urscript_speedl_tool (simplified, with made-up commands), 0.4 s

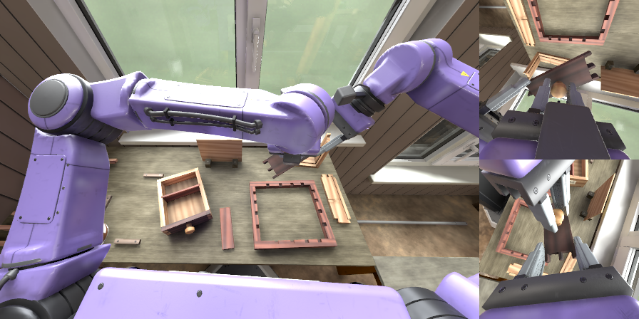R 192 308 294, -47 88 0, -49 -27 83, 57. L 135 321 269, 28 86 44, -95 19 24, 35. Base. Head 3 53. Camera 584, 0 79 61, 100 0 0

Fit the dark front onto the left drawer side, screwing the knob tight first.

right: speedl(in_tool([0.000, 0.000, 0.000, 0.00, 0.00, 0.00]), a=5)
right: rq_move(129)
left: speedl(in_tool([0.001, 0.000, 0.001, -0.01, 0.01, -1.96]), a=5)
left: rq_move(160)
set_base([0.000, 0.000, 0.000])
set_head([0.00, 0.00])
